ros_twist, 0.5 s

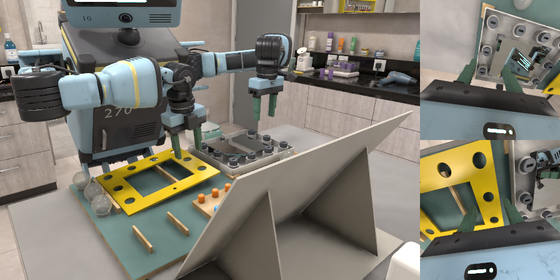R 413 40 75, -1 12 -99, -6 99 12, 58. L 406 330 127, 0 0 -100, 6 -100 0, 57. Base. Camera 1111 -360 420, -77 52 -37, 56 83 0

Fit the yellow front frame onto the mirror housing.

right_twist: {linear: {x: -0.001, y: 0.002, z: -0.027}, angular: {x: -0.01, y: -0.01, z: 0.00}}
right_gripper: {position: 0.074}
left_twist: {linear: {x: 0.000, y: 0.000, z: 0.000}, angular: {x: 0.00, y: 0.00, z: 0.00}}
left_gripper: {position: 0.057}
cmd_vel: {linear: {x: 0.000, y: 0.000}, angular: {z: 0.000}}
